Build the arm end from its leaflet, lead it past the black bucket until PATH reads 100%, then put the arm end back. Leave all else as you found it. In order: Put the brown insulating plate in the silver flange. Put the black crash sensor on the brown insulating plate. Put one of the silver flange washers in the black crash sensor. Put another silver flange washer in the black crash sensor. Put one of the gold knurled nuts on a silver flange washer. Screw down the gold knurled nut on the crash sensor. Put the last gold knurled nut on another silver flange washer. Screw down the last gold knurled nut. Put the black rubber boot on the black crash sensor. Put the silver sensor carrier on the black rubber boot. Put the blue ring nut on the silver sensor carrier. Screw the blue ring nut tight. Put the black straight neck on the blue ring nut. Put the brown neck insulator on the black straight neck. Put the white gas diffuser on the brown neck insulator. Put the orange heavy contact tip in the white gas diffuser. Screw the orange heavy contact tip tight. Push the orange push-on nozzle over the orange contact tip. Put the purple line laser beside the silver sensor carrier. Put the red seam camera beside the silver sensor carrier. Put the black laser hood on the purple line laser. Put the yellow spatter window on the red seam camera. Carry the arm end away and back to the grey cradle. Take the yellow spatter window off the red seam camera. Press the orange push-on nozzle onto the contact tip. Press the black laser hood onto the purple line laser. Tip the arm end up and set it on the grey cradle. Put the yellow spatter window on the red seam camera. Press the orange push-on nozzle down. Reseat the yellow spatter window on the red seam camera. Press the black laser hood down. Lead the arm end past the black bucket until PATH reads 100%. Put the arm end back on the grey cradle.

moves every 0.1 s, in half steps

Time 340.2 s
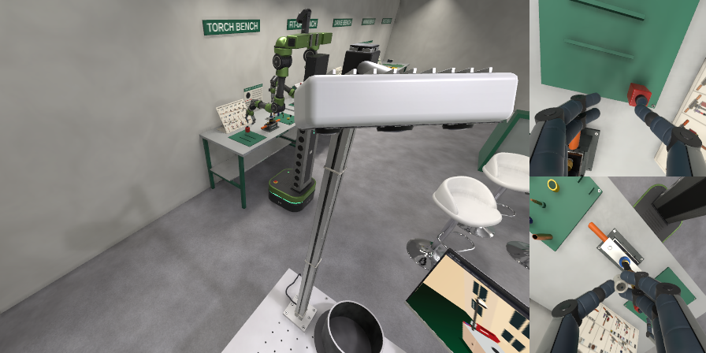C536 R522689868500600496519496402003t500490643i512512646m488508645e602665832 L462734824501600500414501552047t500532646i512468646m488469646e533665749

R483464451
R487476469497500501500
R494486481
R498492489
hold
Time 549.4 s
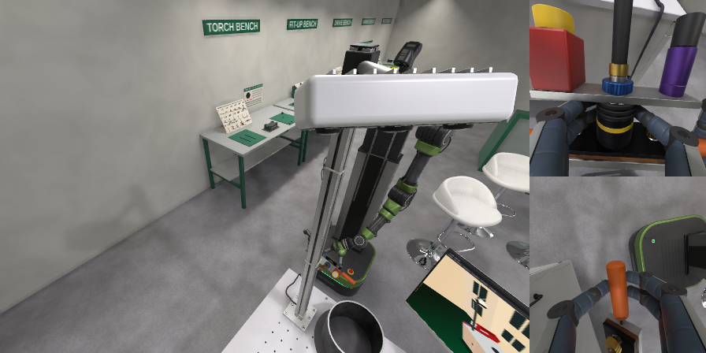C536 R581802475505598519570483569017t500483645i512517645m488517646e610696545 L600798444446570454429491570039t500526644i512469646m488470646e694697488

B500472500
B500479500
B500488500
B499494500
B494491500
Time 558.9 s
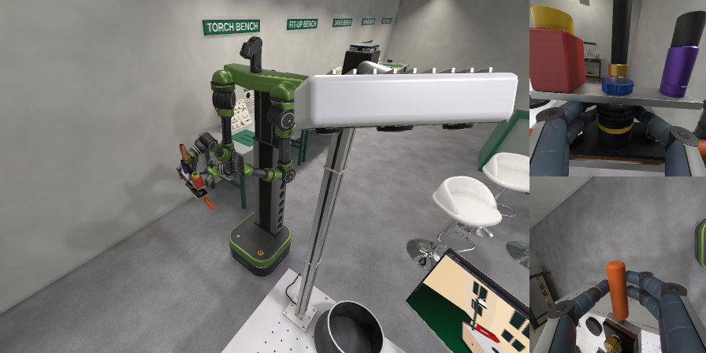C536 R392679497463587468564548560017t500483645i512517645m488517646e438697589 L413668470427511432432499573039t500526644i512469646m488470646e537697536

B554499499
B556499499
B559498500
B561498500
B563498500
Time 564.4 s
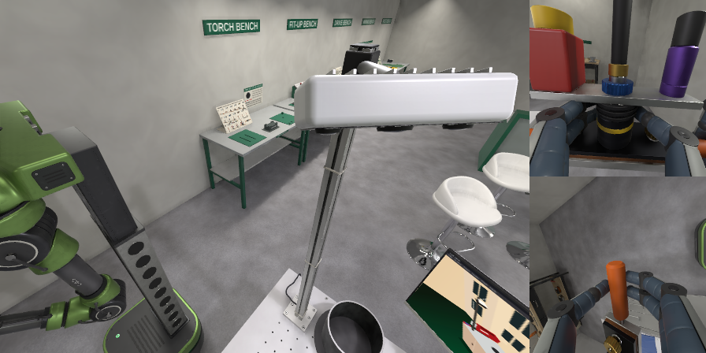C536 R226679304463587468564549560017t500483645i512517645m488517645e274697396 L248668277427510433432498573039t500526644i512469646m488470646e372697342

B561499500
B562499500
B564499500
B566498500
B567499500
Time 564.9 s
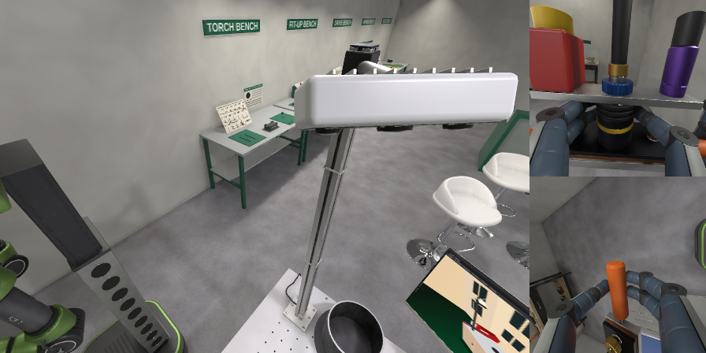C536 R205679279463587468564548560017t500483645i512517645m488517645e253697372 L226668252427511433432498573039t500526644i512469646m488470646e351697318

B568498500
B569498500
B570498500
B570499499
B570499499
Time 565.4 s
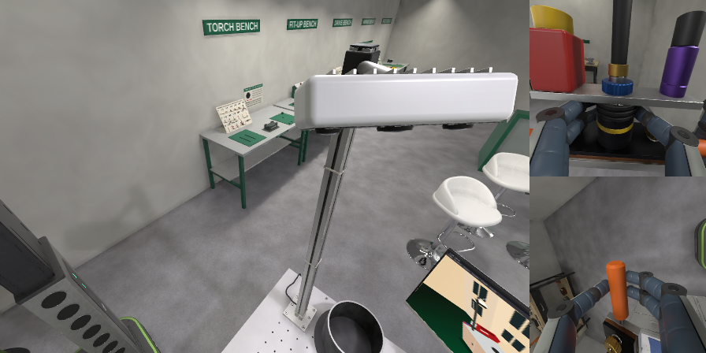C536 R182679252463587469564548559017t500483645i512517645m488517645e229697345 L203668225427511433432498574039t500526644i512469646m488470646e328697291

B570499500
B570499500
B569498500
B568498500
B567498500
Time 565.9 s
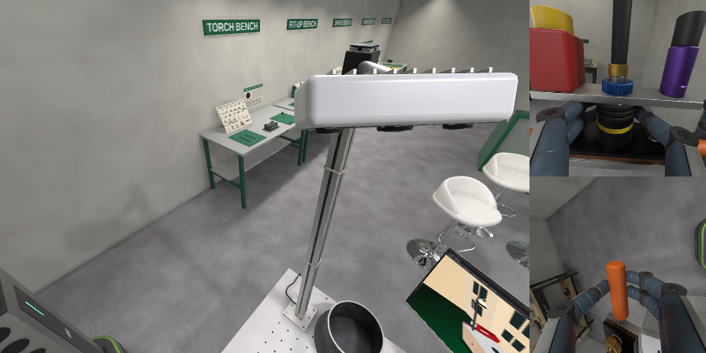C536 R159679225463587469564548560017t500483645i512517645m488517645e206697318 L180668198427511433432498574039t500526644i512469646m488470646e305697264

B566499500
B564499500
B562499500
B560499500
B558499500
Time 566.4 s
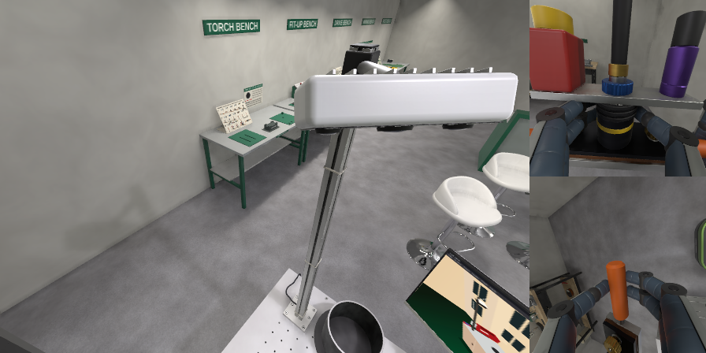C536 R138679201463588469564548560017t500483645i512517645m488517645e185697294 L159668174427511433432498574039t500526644i512469646m488470646e284697240

B556499500
B553498499
B550499500
B547499500
B544499500
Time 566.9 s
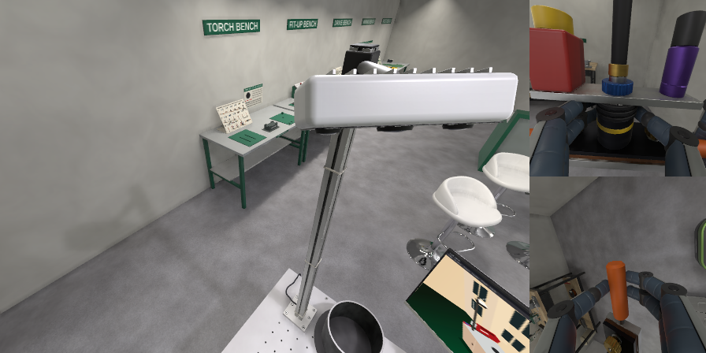C536 R121679181463588469564548559017t500483645i512517645m488517645e168697273 L142668154427511433432498574039t500526644i512469646m488470646e266697219

B540499500
B537499500
B533499500
R502498504 B530499500
B526500500
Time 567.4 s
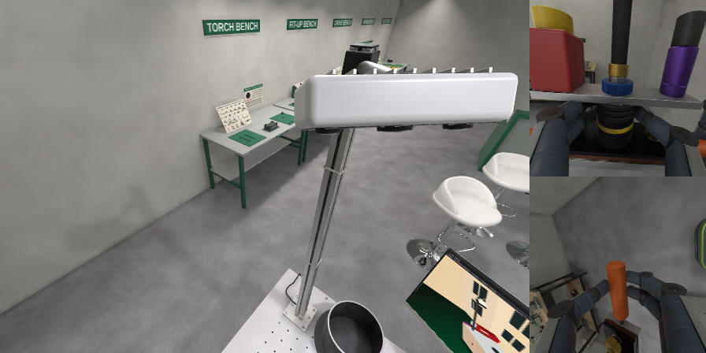C536 R109679168463588469564548559017t500483645i512517645m488517645e156697260 L130668141427511433432498574039t500526644i512469646m488470646e254697205

B522500500
B517500500
B513500500
B510500500
hold
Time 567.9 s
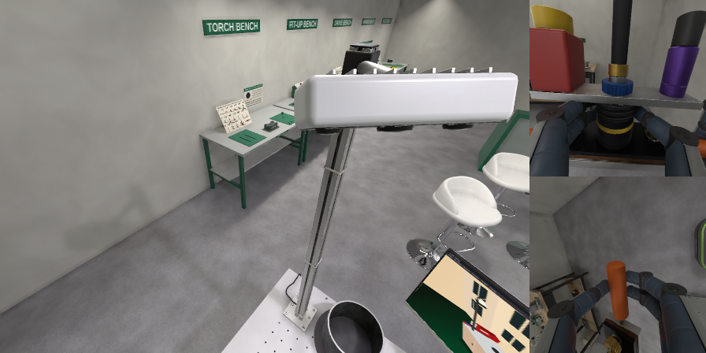C536 R104679162463587469564548559017t500483645i512517645m488517645e150697253 L126668135427511433432498574039t500526644i512469646m488470646e249697199

B502499501
B503497504
B506494509
B510491516
B513488522
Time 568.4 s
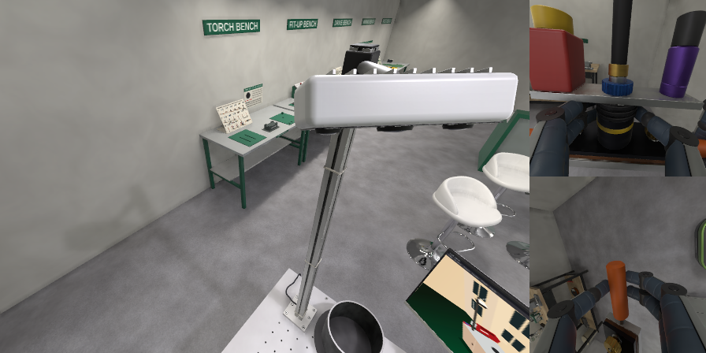C536 R104679158464587467562549561017t500483645i512517645m488517645e147697251 L126668132429510430430498571039t500526644i512469646m488470646e246697199

B517485528
B520481533
B524478539
B527476544
B530474549
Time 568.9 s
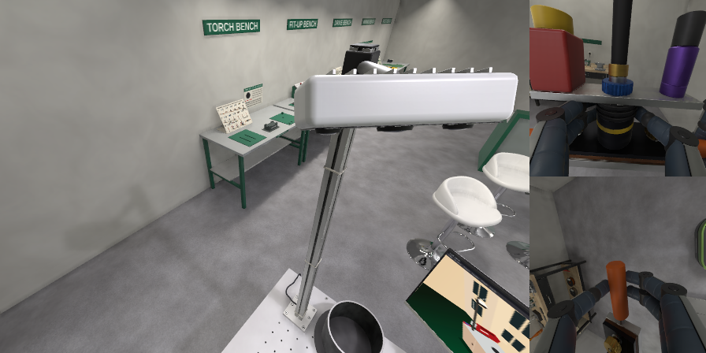C536 R100679142469587463554549569017t500483645i512517645m488517645e132697241 L126668119439510422421499561039t500526644i512469646m488470646e237697202

B533471554
B536468559
B539466563
B542464567
B545462571
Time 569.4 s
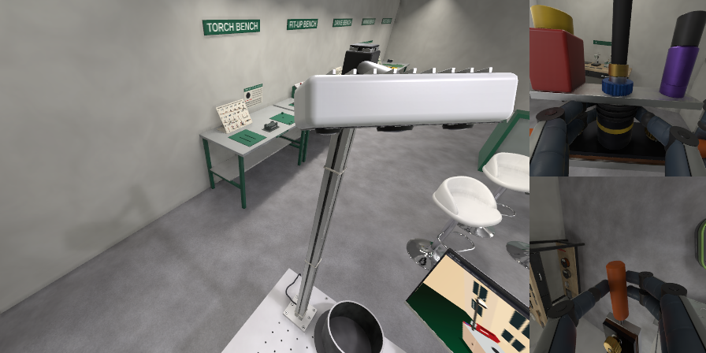C536 R099679116478587457537548579017t500483645i512517645m488517645e110697219 L129668099457510410410499543039t500526644i512469646m488470646e220697203

B547460575
B549459578
B551458581
B553456584
B554455586
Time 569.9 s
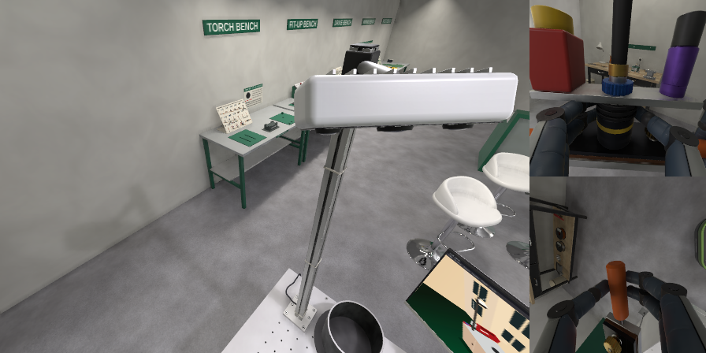C536 R107679082491587452513548586017t500483645i512517645m488517645e088697185 L141668074485511402401499515039t500526644i512469646m488470646e199697200

B555454588
B556454589
B557453591
B558453591
B558452592
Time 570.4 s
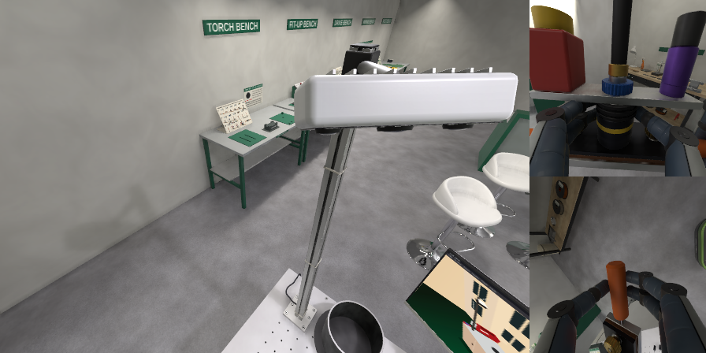C536 R127679048506587452485548586017t500483645i512517645m488517645e076697141 L161668052516511402401499483039t500526644i512469646m488470646e177697190

B558452592
B558452592
B558453590
B557454589
B555454588
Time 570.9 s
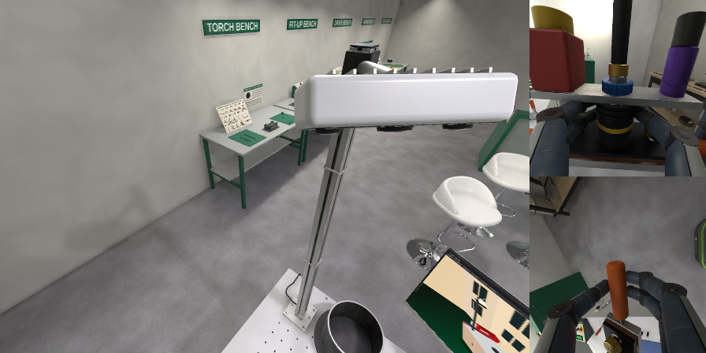C536 R156679022521588457459548577017t500483645i512517645m488517645e079697094 L188668036547511412412499453039t500526644i512469646m488470646e159697173

B554455587
B553456584
B551458581
B549459578
B547460575
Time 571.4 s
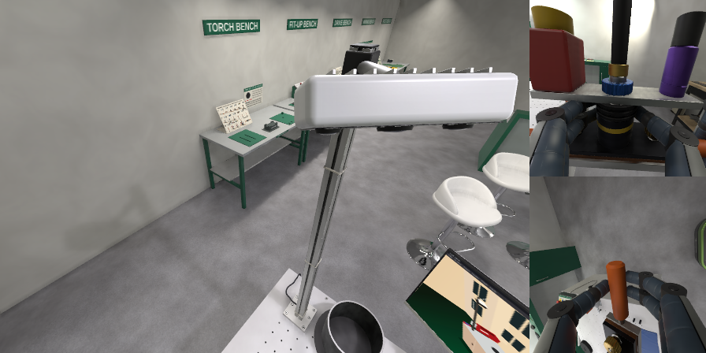C536 R189679009533588465438548562017t500483645i512517645m488517645e095697054 L215668031570511430429499429039t500526644i512469646m488470646e148697153

B545462572
B542464568
B539466563
B536468559
B533471554
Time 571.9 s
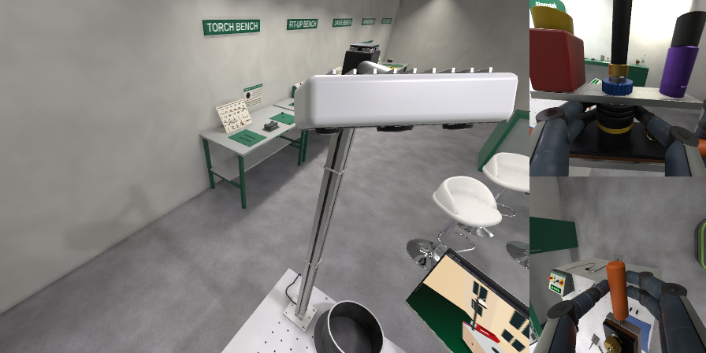C536 R217679005540588473426548546017t500483645i512517645m488517645e115697027 L237668033584511447447499415039t500526644i512469646m488470646e143697135

B530473549
B527476544
B524478540
B521481534
B517484528
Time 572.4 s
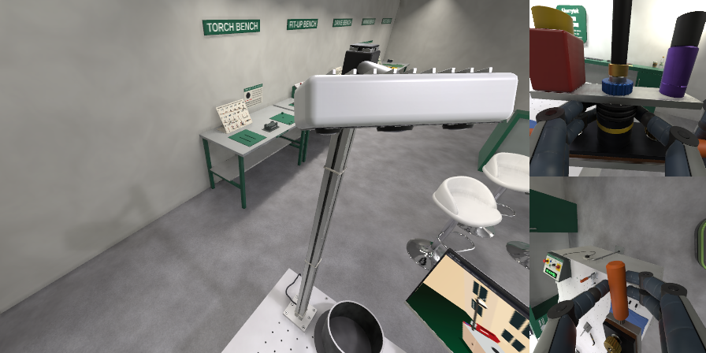C536 R234679005544588479420548535017t500483645i512517645m488517645e132697012 L251668036591511460460499408039t500526644i512469646m488470646e143697123

B513488522
B510491516
Rm500473486 B506494510
B503497505
hold
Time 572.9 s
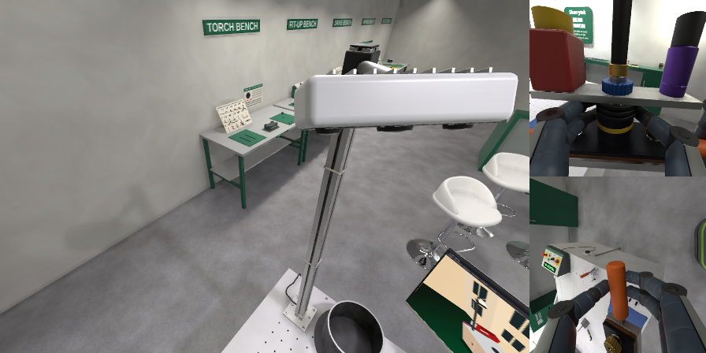C536 R240679006544588481418548531017t500483645i512517645m488517645e138697007 L254668037593511464464499407039t500526644i512469646m488470646e143697119

hold
hold
hold
hold
B500501502
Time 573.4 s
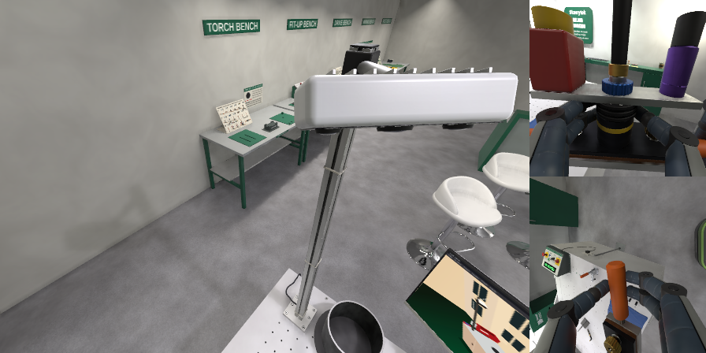C536 R240679006544587481418548531017t500483645i512517645m488517645e138697007 L254668038593511464464499407039t500526644i512469646m488470646e143697119

B499503507
B498506516
B497509526
B496513535
B494517543
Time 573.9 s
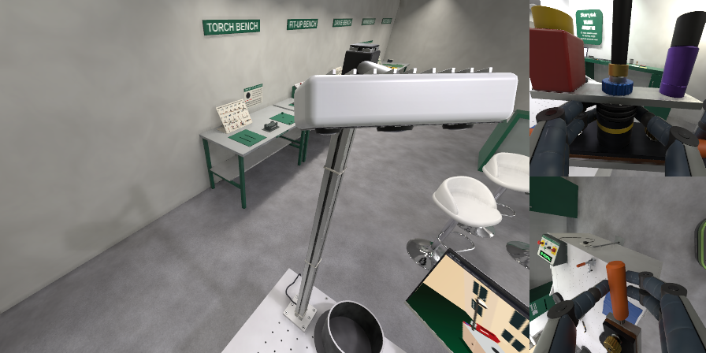C536 R243679020546588485416548525017t500483645i512517645m488517645e141697012 L256668053595511472472499404039t500526644i512469646m488470646e139697124

B493520551
B492522559
B491525566
B490527572
B489529577
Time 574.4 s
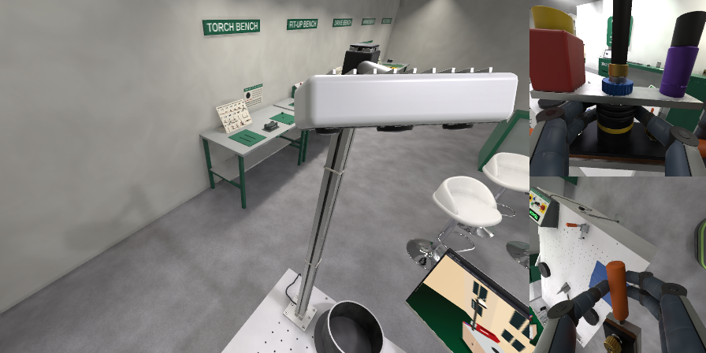C536 R248679062548588495413548505017t500483645i512517645m488517645e150697030 L252668096599511494494499400039t500526644i512469646m488470646e123697139

B489530581
B488531584
B488532586
L494492498 B487532588
B488532588
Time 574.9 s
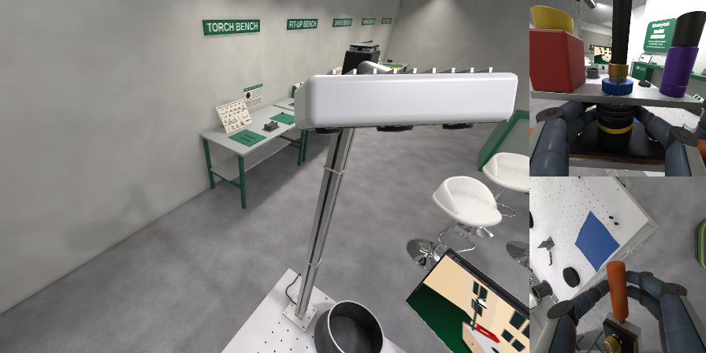C536 R239679117547588510415548479017t500483645i512517645m488517645e155697056 L233668151597511524524499403039t500526644i512469646m488470646e098697153

B488532586
B488532583
B488530580
B489528577
B491526571
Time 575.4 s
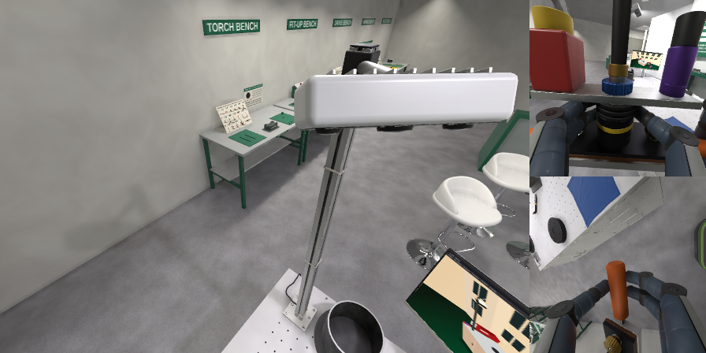C536 R215679165543588523425548455017t500483645i512517645m488517645e152697083 L199668196586510550551498414039t500526644i512469646m488470646e069697158

B492525565
B492522558
B493519551
B494516543
B496513534
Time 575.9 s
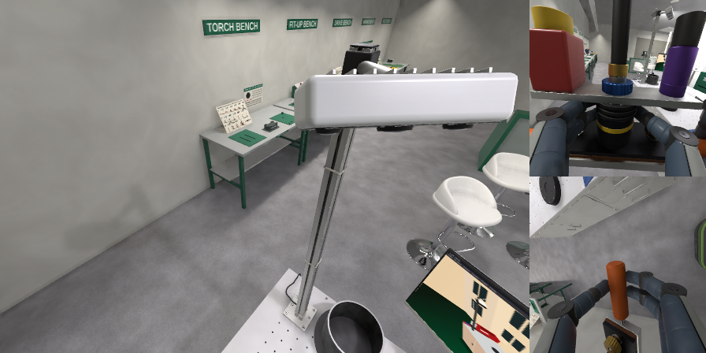C536 R192679191538587530434548442017t500483645i512517645m488517645e146697100 L172668218575510565566498425039t500526644i512469646m488470646e049697158

B497509524
B498505515
hold
B502501501
B505500499
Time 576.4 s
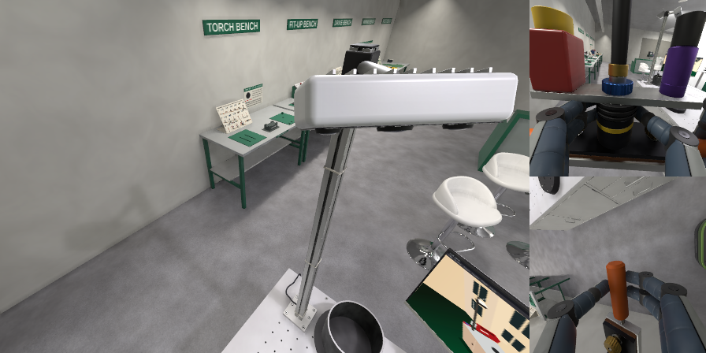C536 R188679195537587532437548440017t500483645i512517645m488517645e144697104 L166668222572510568569499427039t500526644i512469646m488470646e045697157

B508500500
B511499500
B515499500
B518499500
B521499500
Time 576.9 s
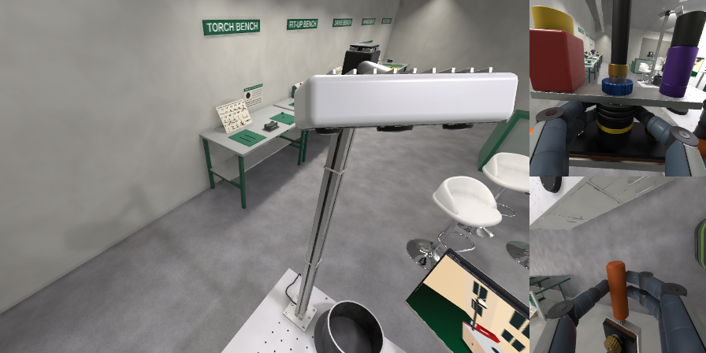C536 R193679201536587532437548440017t500483645i512517645m488517645e148697109 L171668227572510568569499427039t500526644i512469646m488470646e049697161

B523499500
B526499500
B530499500
B533499500
B536499500
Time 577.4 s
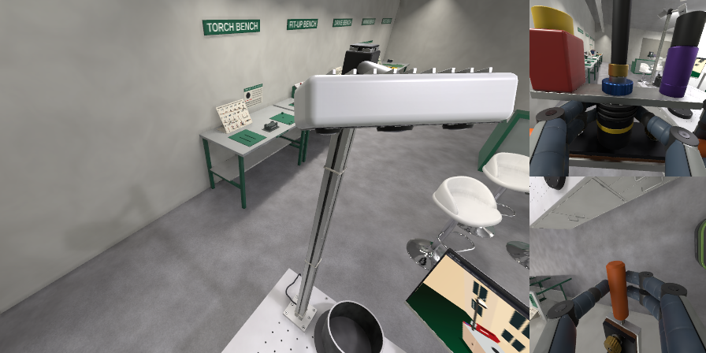C536 R202679212536587532437548440017t500483645i512517645m488517645e157697119 L180668238572510568569499427039t500526644i512469646m488470646e058697172

B538498500
B541498500
B543498500
B546498500
B549498500
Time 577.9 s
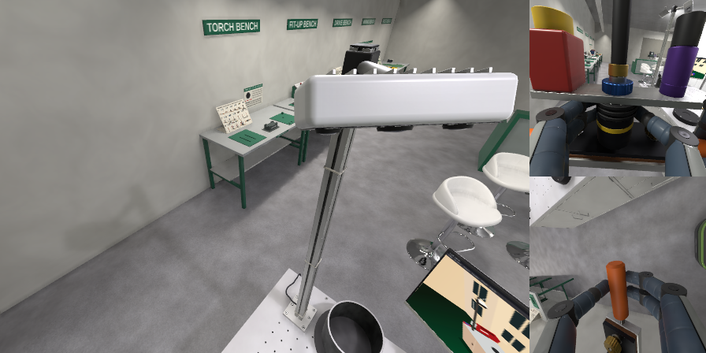C536 R217679228536587532437548440017t500483645i512517645m488517645e171697135 L195668255572510568569499427039t500526644i512469646m488470646e072697188

B551498500
B553498500
B555497500
B557497500
R498498496 B559497500
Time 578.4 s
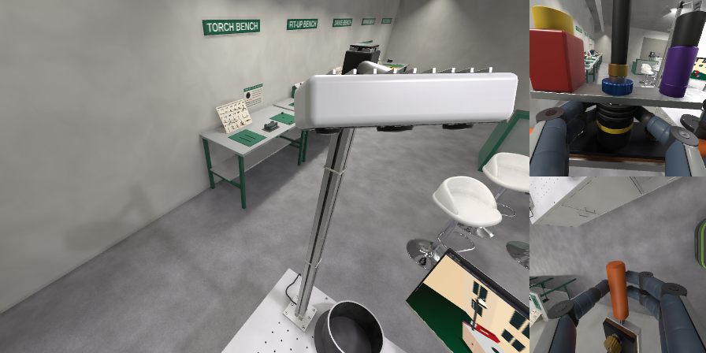C536 R235679249536587532437548440017t500483645i512517645m488517645e189697156 L214668276572510568569499427039t500526644i512469646m488470646e090697209

B561498500
B563498500
B564497500
B565497500
B567497500
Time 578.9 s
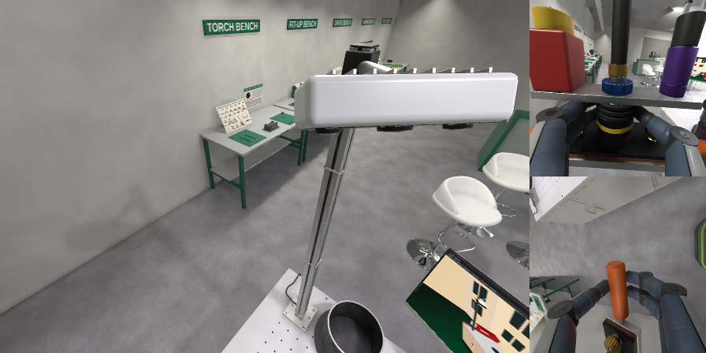C536 R257679274536588532437548440017t500483645i512517645m488517645e210697180 L235668301572511568569499427039t500526644i512469646m488470646e111697233

B568497500
B569497500
B569497500
B570497499
B571497500
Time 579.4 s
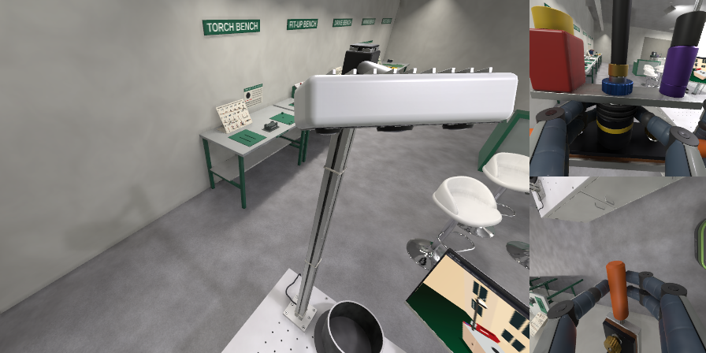C536 R280679300536588532436548440017t500483645i512517645m488517645e233697206 L259668327572511568569499427039t500526644i512469646m488470646e135697259

B571497500
B571497500
B571497500
B572497500
B572497500
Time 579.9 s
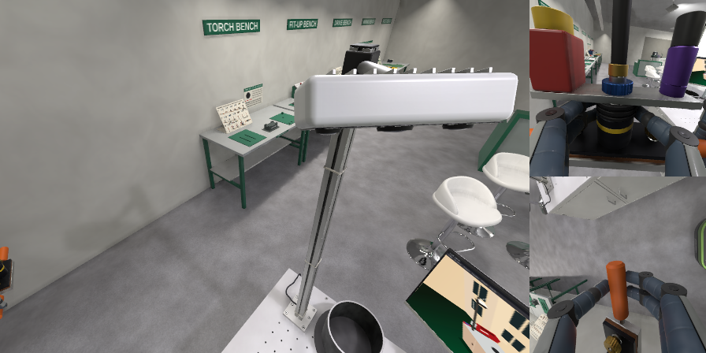C536 R304679328536587532437548440017t500483645i512517645m488517645e258697234 L283668355572510568569499427039t500526644i512469646m488470646e159697287

B571497500
B570497500
B570497500
B569497500
B568497500
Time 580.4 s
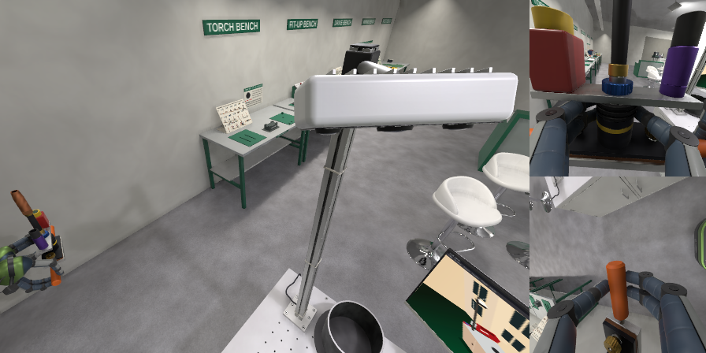C536 R328679355536588532436548440017t500483645i512517645m488517645e281697261 L306668382572511568569499427039t500526644i512469646m488470646e182697314

B567497500
B566497500
B565497500
Rt500529485i500477489m500473487 B563497500
B561497500
